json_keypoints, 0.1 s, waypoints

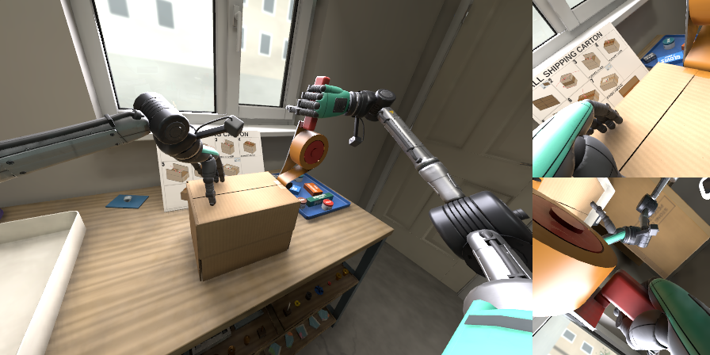R 608 -394 415, 92 40 -2, -40 91 -7, 0, tips 23 65 106, 21 68 126, 5 31 80, -9 27 73, -17 26 82. L 570 -158 209, -6 -20 -98, -89 46 -4, 84, tips 15 3 124, 21 -96 125, 4 -96 125, -12 -97 122, -28 -98 106. Base. Head -31 16. Camera 183 -48 452, 74 -49 -45, -50 -86 12
{"right": {"points": [498.7, -442.6, 417.1, 612.5, -403.4, 415.6, 604.4, -385.2, 414.2], "thumb": [23.4, 65.1, 106.2], "index": [21.4, 68.4, 125.8], "middle": [4.9, 30.9, 79.8], "ring": [-8.9, 27.4, 72.6], "little": [-17.4, 26.4, 81.6]}, "left": {"points": [577.1, -133.2, 326.5, 524.3, -133.9, 206.8, 616.6, -181.4, 211.5], "thumb": [15.2, 2.7, 124.4], "index": [20.9, -96.2, 125.1], "middle": [3.9, -96.3, 125.4], "ring": [-12.2, -97.3, 121.5], "little": [-28.1, -97.8, 105.7]}, "base": [0.0, 0.0, 0.000], "head": [-0.537, 0.274]}

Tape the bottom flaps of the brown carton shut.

{"right": {"points": [504.4, -439.6, 408.6, 618.5, -401.0, 408.5, 610.5, -382.6, 407.8], "thumb": [25.0, 78.5, 96.3], "index": [20.7, 58.1, 123.5], "middle": [5.9, 30.8, 74.0], "ring": [-9.2, 27.9, 67.8], "little": [-13.3, 24.1, 77.3]}, "left": {"points": [580.2, -134.0, 314.3, 525.9, -134.3, 194.8, 620.6, -182.3, 199.1], "thumb": [16.1, 2.9, 124.5], "index": [20.8, -96.7, 125.2], "middle": [2.9, -99.2, 125.6], "ring": [-12.2, -97.1, 121.5]}, "base": [0.1, 0.4, 0.000]}
